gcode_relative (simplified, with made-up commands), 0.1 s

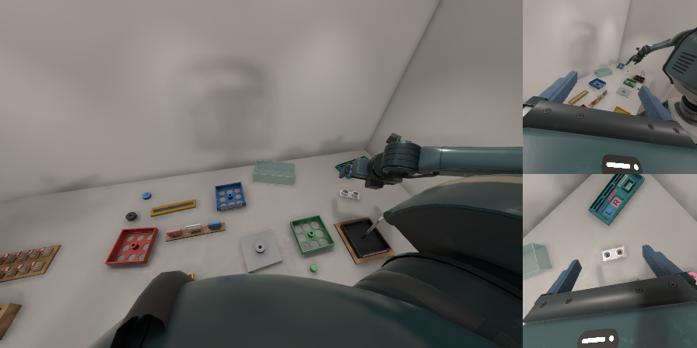R 328 -493 117, 42 -36 -83, -65 -76 0, 110. L 318 331 331, 32 -95 -7, -95 -32 -7, 110. Base. Head -25 45. Camera 103 -34 533, 64 -30 -71, -42 -91 0

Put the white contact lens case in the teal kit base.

T1 G91 G1 X-1.9 Y1.1 Z-3.5
